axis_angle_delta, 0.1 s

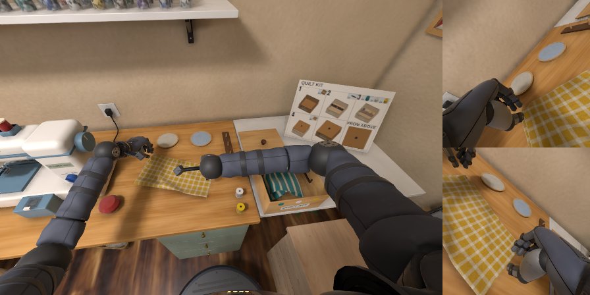R 519 -7 64, 1 0 -100, 100 0 1, 24, tips 15 28 124, 21 67 126, 4 66 125, -13 67 122, -28 69 110. L 664 253 69, 19 -7 -98, -92 34 -20, 8, tips 15 -35 125, 21 -59 125, 4 -59 125, -12 -58 122, -27 -60 109. Base. Head -8 48. Camera 128 -11 657, 66 -9 -74, -14 -99 0

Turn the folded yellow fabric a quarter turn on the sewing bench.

right position: 0.2 0.5 -0.4; rotation: 0.00 0.00 -1.00 2.5; gripper: 2.3; thumb: 0.0 0.0 0.0; index: 0.0 0.0 0.0; middle: 0.0 0.0 0.0; ring: 0.0 -0.1 0.0; little: 0.0 0.0 0.0
left position: -0.8 0.0 -0.5; rotation: 0.18 0.37 -0.91 3.8; gripper: 1.3; thumb: 0.0 0.3 0.0; index: 0.0 -0.2 0.0; middle: 0.0 -0.2 0.0; ring: 0.0 -0.3 0.0; little: 0.0 -0.3 0.0
base: 0.0 0.0 0.0
